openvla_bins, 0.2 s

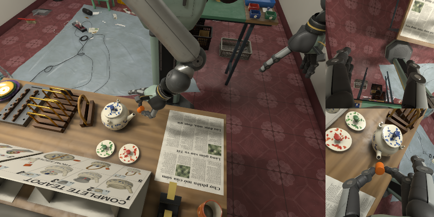R -83 -1 700, -56 36 75, -40 -91 14, 17, tips 0 -18 145, 23 78 145, 0 17 146, -23 78 145. L 434 -140 605, 0 57 82, -100 -4 3, 126, tips 0 76 145, 23 -74 147, 0 -74 147, -23 -74 147. Base. Camera 1506, 0 -57 -82

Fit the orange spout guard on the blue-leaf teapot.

126 130 132 128 127 128 5 128 128 128 128 128 128 128 128 128 128 128 128 128 128 128 128 128 128 255 128 128 128 128 128 128 128 128 128 128 128 128 128 128 128
